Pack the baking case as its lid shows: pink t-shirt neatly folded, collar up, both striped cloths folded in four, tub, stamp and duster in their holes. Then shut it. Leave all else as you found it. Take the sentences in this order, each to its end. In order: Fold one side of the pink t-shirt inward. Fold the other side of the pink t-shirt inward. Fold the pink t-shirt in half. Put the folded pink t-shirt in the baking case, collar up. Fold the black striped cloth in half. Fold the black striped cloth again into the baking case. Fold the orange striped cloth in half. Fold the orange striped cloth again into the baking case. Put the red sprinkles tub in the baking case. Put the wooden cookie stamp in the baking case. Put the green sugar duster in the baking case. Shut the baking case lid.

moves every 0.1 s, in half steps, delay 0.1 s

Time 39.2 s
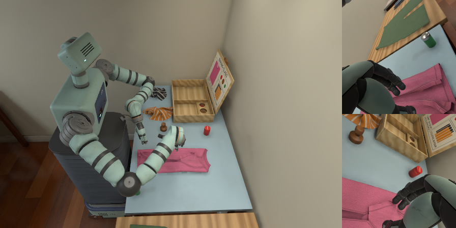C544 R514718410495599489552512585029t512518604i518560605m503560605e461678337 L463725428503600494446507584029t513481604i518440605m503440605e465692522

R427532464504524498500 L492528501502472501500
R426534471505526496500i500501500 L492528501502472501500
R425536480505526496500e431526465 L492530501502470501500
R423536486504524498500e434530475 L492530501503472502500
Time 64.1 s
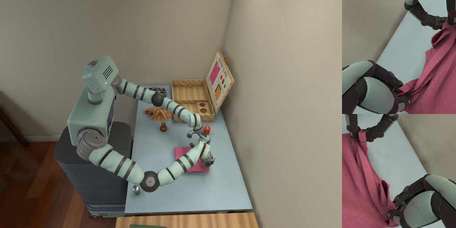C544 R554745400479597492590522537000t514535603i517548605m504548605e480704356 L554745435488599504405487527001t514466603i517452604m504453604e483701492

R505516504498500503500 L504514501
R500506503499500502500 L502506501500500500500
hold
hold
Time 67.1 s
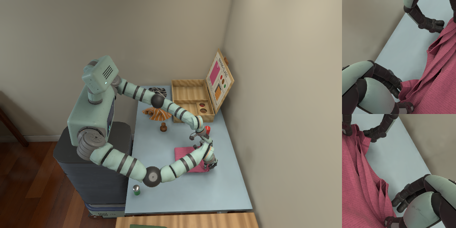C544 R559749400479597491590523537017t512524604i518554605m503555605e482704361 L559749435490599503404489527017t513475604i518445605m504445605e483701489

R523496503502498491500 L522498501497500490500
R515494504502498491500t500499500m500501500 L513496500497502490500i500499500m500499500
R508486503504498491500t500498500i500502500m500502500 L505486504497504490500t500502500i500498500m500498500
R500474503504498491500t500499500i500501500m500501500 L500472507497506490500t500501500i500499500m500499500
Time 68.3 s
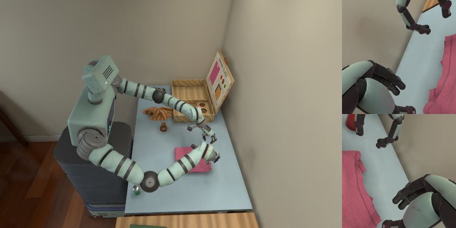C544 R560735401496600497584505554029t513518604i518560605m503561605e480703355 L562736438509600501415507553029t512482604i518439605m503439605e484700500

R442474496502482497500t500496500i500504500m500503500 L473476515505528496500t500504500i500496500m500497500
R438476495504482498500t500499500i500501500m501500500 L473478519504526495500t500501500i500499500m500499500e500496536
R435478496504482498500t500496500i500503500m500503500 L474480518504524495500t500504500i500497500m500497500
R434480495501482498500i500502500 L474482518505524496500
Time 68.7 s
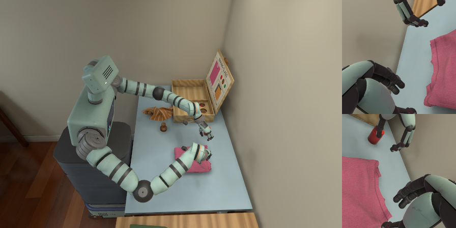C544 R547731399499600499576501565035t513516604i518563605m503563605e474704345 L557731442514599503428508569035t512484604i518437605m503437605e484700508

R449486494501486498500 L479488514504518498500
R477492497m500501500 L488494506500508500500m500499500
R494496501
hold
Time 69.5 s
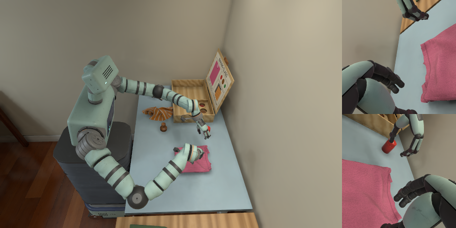C544 R538729400500600499568501573040t512513604i518566605m503565605e469705338 L554730443515599503438507578039t512487604i518435605m503435605e483700513

R468502551498474503500 L498514496500518497500
R467504556496472502500i500501500m500501500 L498518493500522497500t501501500
R465506559495470504500 L496520492498524496500
R464508560496466505500t500498500i500502500m500501500 L496520492498524496500i500499500m500499500
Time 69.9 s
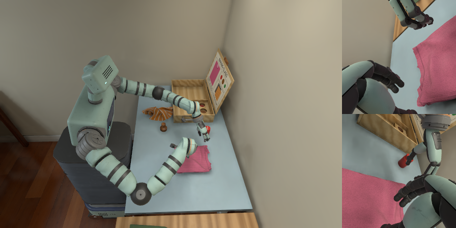C544 R532730411498600496553504585041t512512604i518566605m503566605e471705342 L554734441518598500451509587040t512487604i518434605m503434605e483702512

R465512559496466505500m500501500 L498520493498526496500
R468516558496466502500 L499520492501526496500t500501500
R469524554496468502500e516522545 L497520490501524496500
R472532549496470502500 L496518492498524496500i500499500
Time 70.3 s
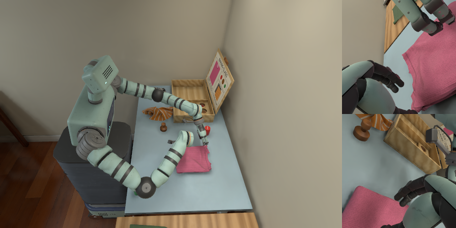C544 R524734424497600492528508596044t512511604i518568605m503567605e476707350 L554740439520598496469510595042t513488604i518433605m503433605e482705508

R476536545496470502500 L498516493498522496500
R478536539496474499500 L496512495500518497500t500501500m500499500
R481534531497480500500 L495510494500516497500
R487522520497486500500 L496506495500512497500
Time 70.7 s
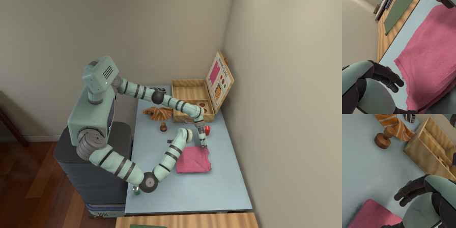C544 R519742433499599488508512599044t512511604i518568605m503567605e477711358 L554744438522597492485512598043t513488604i518433605m503433605e482706504

R493506510
R498498503
L496496502
hold
R498500499 L496500502
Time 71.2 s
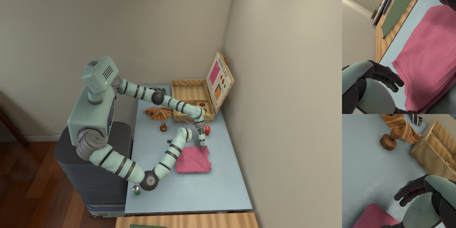C544 R519745435499599487503513599044t512511604i518568605m503567605e478713361 L554745437522597491489512599044t513489604i518433605m503432605e482706503

R498508499 L497508500
R498516499 L496514499
R498520499 L494518498
R498520499501500498500 L494520498
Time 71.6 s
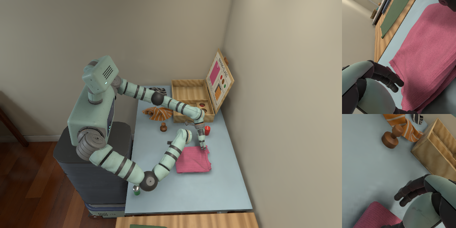C544 R519748435499599487504513599044t512511604i518568605m503567605e477714361 L554748437522597491488512599044t513489604i518433605m503432605e482707502

R498520499 L494520498
R497518500 L494518498
R497516500 L494514498
R500510500 L496508499
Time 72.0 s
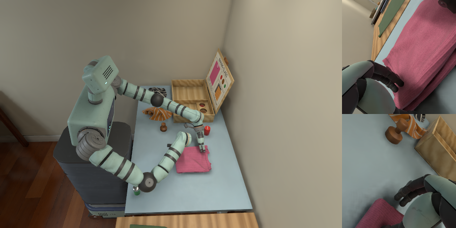C544 R519753435499599488504512599044t512511604i518568605m503567605e475717361 L554753436522597491488512599044t513489604i518433605m503432605e481709501

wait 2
R497496500
hold
Rt501500501
L494496501
R497496500
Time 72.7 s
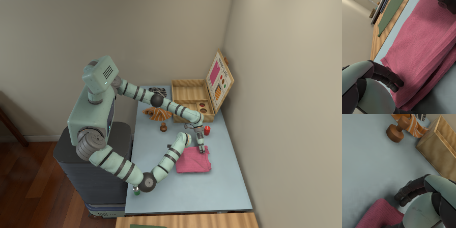C544 R519754434500599488504512599044t512511604i518568605m503567605e475718361 L553754436522597491488512599044t513489604i518433605m503432605e481710500

Rt500501500
hold
R497498500
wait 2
R497500500t500500499 L497498500
L497500500
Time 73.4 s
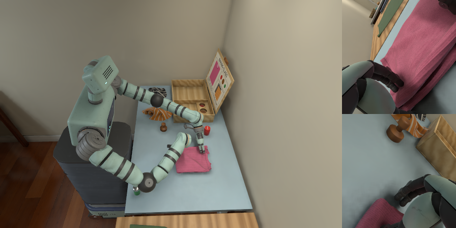C544 R519754434500599488504512599043t513511605i518568605m503567605e475718361 L553754436522597491488512599044t513489604i518433605m503432605e481710500

R498502499 L497500500
R498502499 L497500500
R497502500 L497500500
R497502500t500499500 L499502502
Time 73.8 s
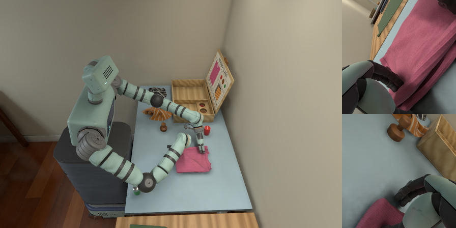C544 R519755434500599488504512599043t513511604i518568605m503567605e475718361 L553754436522597491488512599044t513489604i518433605m503432605e481710500

R498502499t500499501
R498502499t500500501i500499500 L497500500t500499500
Rt500505500i500497500m500498500 L498500499t500495500i500503500m500502500
R498502496t501510499i500494499m500497499 L500502497t501490500i500506500m500503500
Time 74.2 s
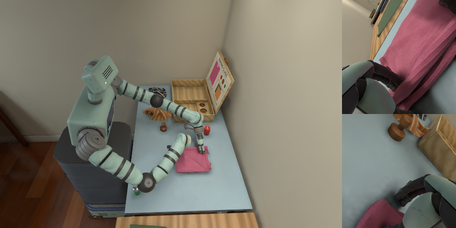C544 R519755434500599488504512599044t512511604i518568605m503567605e474719361 L553755436522597490489512599044t513489604i518433605m503432605e480710499

Rt501515498i499491499m500495499 Lt501485498i499509499m500505499
R498502496t501512498 L500500497t501489498m500504499
R500502497t501514498i500492500m500495500 L498502499503498500500t500492498i500507499m500505499
R500502497t501506499i500497500 L500502500t500497500
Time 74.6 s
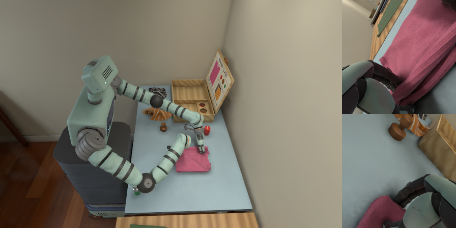C544 R519755433500599488504512599029t512520603i517560604m503563604e474719361 L554755435522597490489512599026t513477603i517439604m503437604e481710498

R498502499t500497501i500502501m500501501 Lt500499500m500503500
R498502499t500500501i500499500m500499500 L497502500t500498500i500505500m500503500
R497502498t501502500i500498500 L498502499
R498504496t501504500i500496500m500498500 L498502499t500497500i500505500m500502500
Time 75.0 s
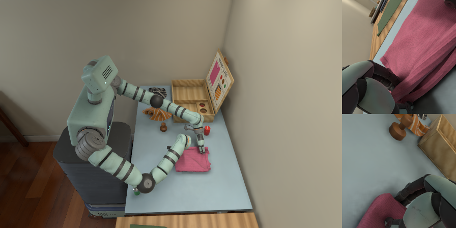C544 R519755433500599488504512599024t513523603i517558605m503562605e474718360 L554755434522597491488512599021t513475603i518441604m503440604e481709498

R498504496t501507499i500494499m500496500 L498504499t500495499i500505499m500502500
R498502496t501509498i500493498m500496499 L498504499t500494499i500506499m500503500
Rt502510498i500492498m500495499 Li500506499m500503500
R500504497t502509498m500496499 L500504500t501493498i500506499m500503499
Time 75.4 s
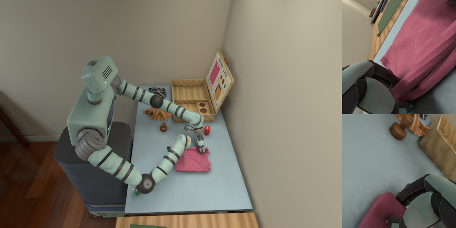C544 R518755432500599488504512599016t512527603i517554604m503559605e474718360 L554755433522597491488512599016t513472603i517444604m503443604e481709497

R500502497i500495499 L500504500t501492498i500507499m500503500
R500502497t501509498i500495499m500497500 L499504502i500507499m500503500
R500502497m500497500 L499504502t501493498i500507499m500503500
R498502496i500495499m500497500 L500504500t501492497i500508498m500503499
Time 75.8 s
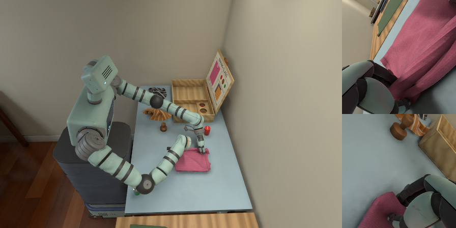C544 R518755431500599488504512599010t513531602i518550604m503555604e474718359 L554755433522597491488512599009t514468602i518447604m503446604e481709496

Rt501508497i500494498m500496499 L498504499i500508498m500503499
R500504497t502508497i500493498 Li500508498m500503499
Rt502509497m500496499 L499504502t500492498
hold
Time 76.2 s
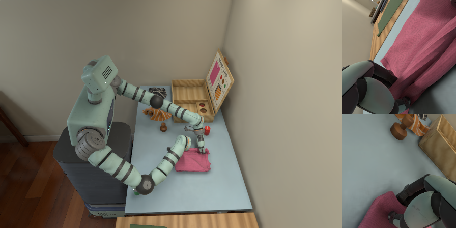C544 R518755431500599488504512599006t513533602i518550604m503553604e473719359 L554755432522597491488512599006t514467602i518449604m503448604e481708495

Ri499493498
Lt500491497i499508498m500503499
R498502499t502509497
Ri500492497m500496499
Lt500491497m500504500
Rt502510497 Li500508497m500504499
hold
Lt500490496i500509497
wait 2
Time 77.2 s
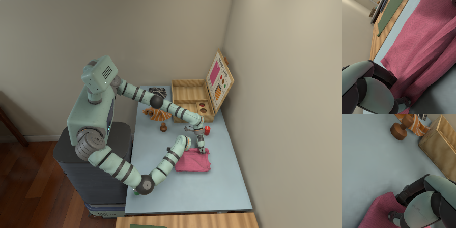C544 R518755431500599488504512599004t513533603i518549604m503552604e473718358 L554755432522597491488512599005t514467603i517450604m503449604e481708495

R500498497502500501500m501496499 L499500502
R501492496504498501500 L500494500504502501500
R499486494 L500488497
R498480493504500498500i499492497 L498482493504500501500
R498474493506500499500t501510496 L496474492507500500500
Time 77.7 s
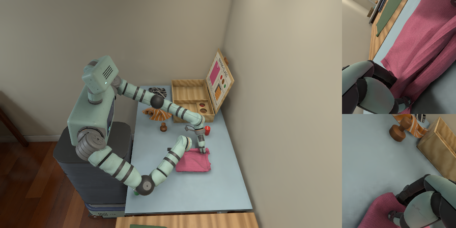C544 R519754430499599490503510599003t513534603i518549604m504551605e473718357 L554754432522597493489510599004t514467602i517450604m503449604e482707494

R497470490507500500500 L496468492507502500500
R497464490507500500500 L497464490506502499500
R497462488507500500500 L496462489507500500500
R498460486507500500500 L495460486507500500500
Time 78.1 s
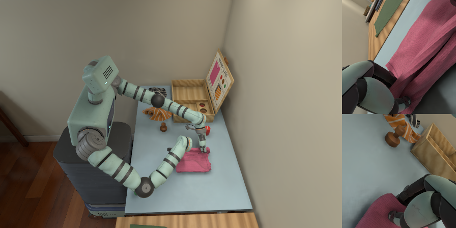C544 R519748428500600495503505600003t512534602i517549604m504551605e473716354 L555748429521598497489505599004t514467602i517450604m503449604e483703492

R498458486507500500500 L497456485507502500500
R498458483506500499500 L495456486507502500500
R497460485506500499500 L495458486507500500500
R497464488506500499500 L494462488504500501500
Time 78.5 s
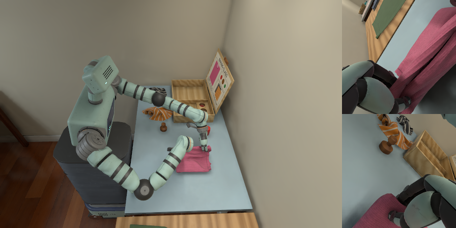C544 R519739425500600500503500600003t512534602i517549604m504551605e473713350 L555739426521598503490499600004t514467602i517450604m503449604e484696488

R499470489504500501500m500496498 L494468491504500501500
R499482494i500491497 L495480496
hold
hold
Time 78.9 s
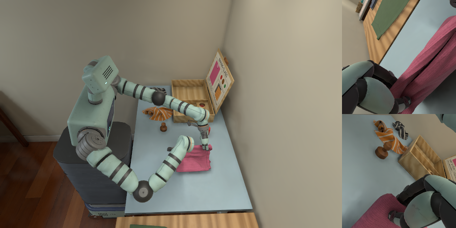C544 R519733422500600503503497600003t512534602i517549604m504551604e473710347 L554733424520598506490496599004t514467602i517450604m503450604e485691484

hold
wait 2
R498498503 L495498504
hold
hold
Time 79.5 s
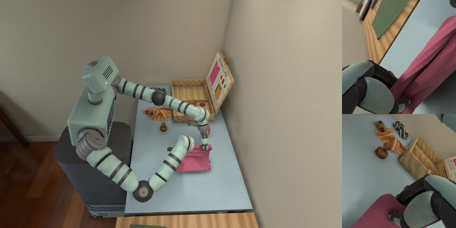C544 R519733422499600503503497600003t513534603i518548604m504551604e473710347 L554734424520598506490496599004t514467602i517450604m503450604e485692485

R496496502501500498500
hold
L495496504
R499498502
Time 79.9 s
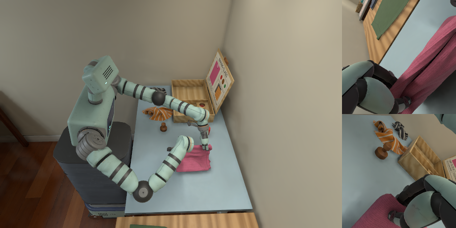C544 R519733422500600504503496600003t513534603i518548604m504551604e472710347 L554733424520598506490496599004t514467602i517450604m503450604e485692485

R499492502 L495490504
R497480500502500501500 L495478504503500500500
R496470502504500501500 L496468502
R496464502506500499500 L494464501503500500500
R497460500506500499500 L493460502504498501500
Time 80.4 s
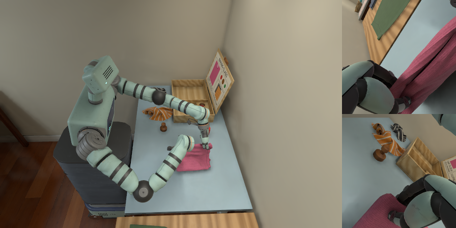C544 R519730422499600506503494600003t513534603i518548604m504551604e473709346 L555730424520598507490495599004t514467602i517450604m503450604e485690484

R497456500506500499500 L495456504507498500500
R497454500506500499500 L496454502
R497454500507500498500 L494450501506500499500
R496452502508500499500e505490504 L495450504507498500500
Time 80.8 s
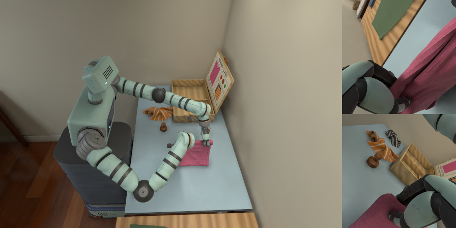C544 R519721422500599510503490599003t513534603i518548604m504551604e474705345 L554721424520597511489491599004t514467603i517450604m503450604e486684483

R496452502507500500500 L495452504507498500500
R496452505507500500500 L492452507507498500500
R497452513507500500500 L493452515507498500500
R499454522506500499500 L496452522507498500500
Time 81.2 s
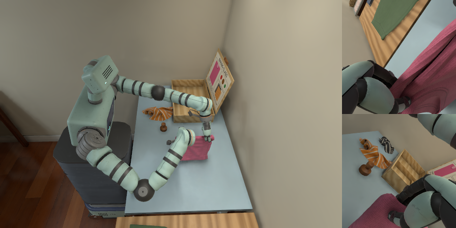C544 R518711423501599516503484599003t513534602i518548604m504551604e475702345 L554711424519597517488485598004t514467603i517450604m503450604e485676479

R498454529507500498500 L495454529507500500500
R496456532507500500500 L493458535506500499500
R496460535507498500500 L494460538506498499500
R498464536506500499500 L495462539507498500500
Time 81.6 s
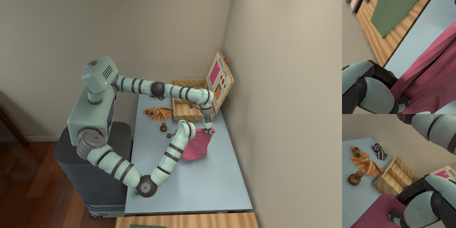C544 R518701428501598521503479598003t513534602i518548604m504551604e478697348 L554701430519596522488480597004t514467603i517450604m503450604e485670481

R498466536506500499500 L495466536
R497468533506500499500 L494470534504498501500
R497474530 L496474532504498501500m501503499
R497482520503500500500 L493482522503500500500
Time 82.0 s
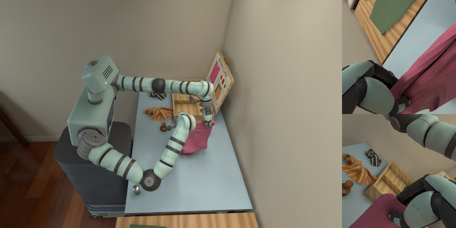C544 R518694436501597525503475597003t513534602i518548604m504551604e482694353 L554694437518595526486476596004t514467603i517450604m503450604e486667485

R498488509 L494490511
hold
R497498500
hold
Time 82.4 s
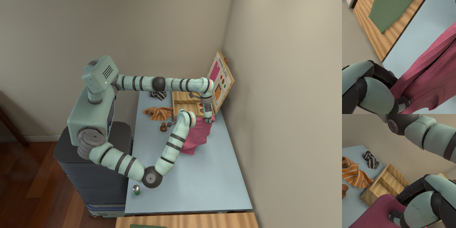C544 R518692438501597526503474596003t513534602i518548604m504551604e483693355 L554692440518595527486475596004t514467603i517450604m504450604e486666486

hold
hold
hold
hold
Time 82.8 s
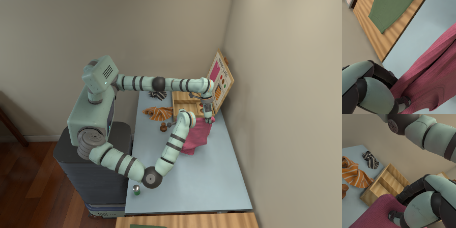C544 R518692438501596526503474596003t513534602i518548604m504551604e483693355 L554692440518594527486475596004t514467603i517450604m504450604e486666486

hold
hold
B500505500
B500515500
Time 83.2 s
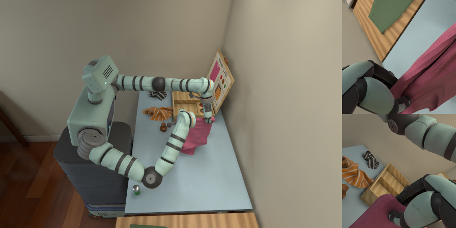C544 R518692438501596526503474596003t513534602i518548604m504551604e483693355 L554692440518594527486475596004t514467603i517450604m504450604e486666486

R497496508 B501528500
B501539500
B501549500
B501556500
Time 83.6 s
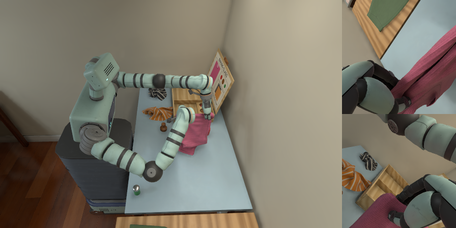C544 R518692449501596527503473596003t513534602i518548604m504551604e483693366 L554692450518594528486474596004t514467603i517450604m504450604e487667498

B501560500
B501562500
B501561500
B501557500
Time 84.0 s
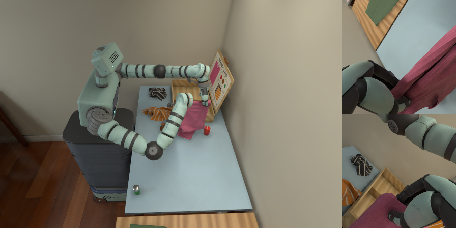C544 R518692476501596526503474596003t513534602i518548604m504551604e483693392 L554692477518595527486475596004t514467603i517450604m504450604e486667524

B501551500
B501543500
B501532500
B500520500
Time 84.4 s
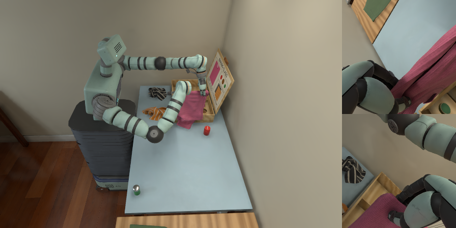C544 R518692500501597526503474597003t513534602i518548604m504551604e483693415 L554692501518595527487475596004t514467603i517450604m504450604e486666547

B500508500
L493496492
hold
hold
